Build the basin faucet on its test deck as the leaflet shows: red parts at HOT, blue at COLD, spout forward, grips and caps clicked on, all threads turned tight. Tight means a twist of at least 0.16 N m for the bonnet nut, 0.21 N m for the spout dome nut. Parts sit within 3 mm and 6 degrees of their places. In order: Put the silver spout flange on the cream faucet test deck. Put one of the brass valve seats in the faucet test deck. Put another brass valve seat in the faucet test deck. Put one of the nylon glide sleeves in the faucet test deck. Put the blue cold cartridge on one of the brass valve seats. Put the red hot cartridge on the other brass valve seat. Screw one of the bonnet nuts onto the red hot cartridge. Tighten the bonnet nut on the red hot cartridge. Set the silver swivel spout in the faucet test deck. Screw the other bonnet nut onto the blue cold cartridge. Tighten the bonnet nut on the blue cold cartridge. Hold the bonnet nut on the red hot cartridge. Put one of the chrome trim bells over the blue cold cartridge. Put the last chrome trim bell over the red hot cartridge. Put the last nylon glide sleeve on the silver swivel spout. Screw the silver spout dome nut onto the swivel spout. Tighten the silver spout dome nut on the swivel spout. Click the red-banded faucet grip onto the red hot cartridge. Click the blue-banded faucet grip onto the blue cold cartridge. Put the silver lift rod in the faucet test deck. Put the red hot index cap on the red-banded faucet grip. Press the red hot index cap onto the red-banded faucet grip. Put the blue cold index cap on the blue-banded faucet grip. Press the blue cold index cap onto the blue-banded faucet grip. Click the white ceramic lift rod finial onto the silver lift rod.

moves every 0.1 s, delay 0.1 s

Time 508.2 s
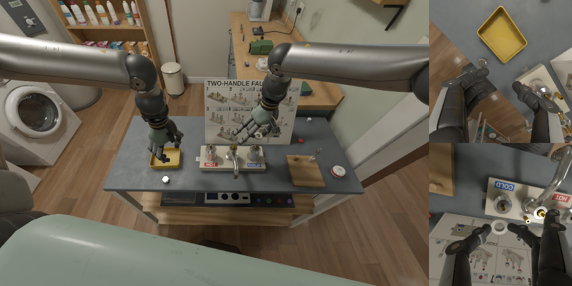C554 R544629356497600499404497472027t500475645i523586642m500520646r477591638e592533301 L461629334500600500569500573041t500531644i523471646m500471646r477470646e397529313 E511553

R456501495500486500500
R461502495500486500500
R469503495501487501500
R478505496501489501500
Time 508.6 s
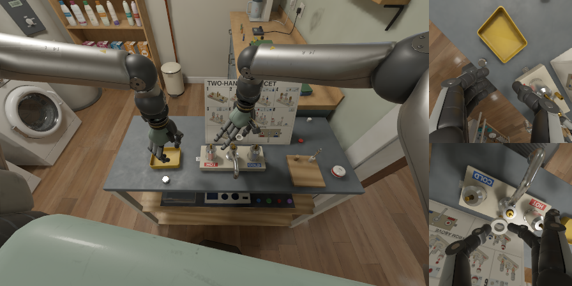C554 R526630354498600498412497452027t500475645i523586642m500520646r477591638e578533305 L461629334500600500569500573041t500531644i523471646m500471646r477470646e397529313 E511553

R487506497500492500500
R494506498500496500500
R497504498
hold
